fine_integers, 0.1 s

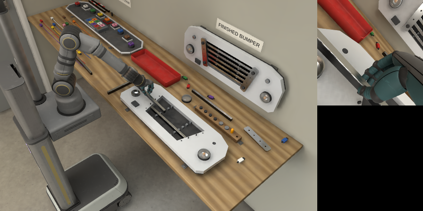R 425 -180 112, 0 0 -100, 100 0 0, 7, tips 13 27 104, 20 47 105, 6 46 105. Base. Camera -249 -1132 1162, 44 56 -70, 78 -62 0
42500,-17997,11178,-22204,-22223,28,728,1347,2685,10433,1982,4710,10504,622,4635,10508,0,0,0

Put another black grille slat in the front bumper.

42495,-18049,11185,-22188,-22213,15,0,1464,4003,10024,1896,4173,10305,516,3945,10180,2113,-4709,-16
